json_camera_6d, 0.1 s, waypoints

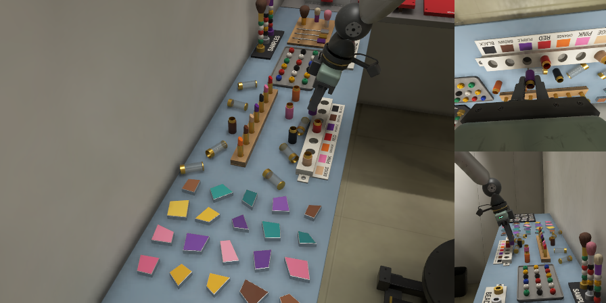R 212 -119 1091, -24 68 69, -32 62 -72, 19. Base. Camera 689, -3 -77 -64
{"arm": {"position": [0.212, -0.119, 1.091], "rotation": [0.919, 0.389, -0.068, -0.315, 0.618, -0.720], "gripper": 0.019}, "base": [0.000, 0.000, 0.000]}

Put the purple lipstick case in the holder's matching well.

{"arm": {"position": [0.232, -0.110, 1.098], "rotation": [0.920, 0.385, -0.073, -0.316, 0.619, -0.719], "gripper": 0.000}, "base": [0.000, 0.000, 0.000]}
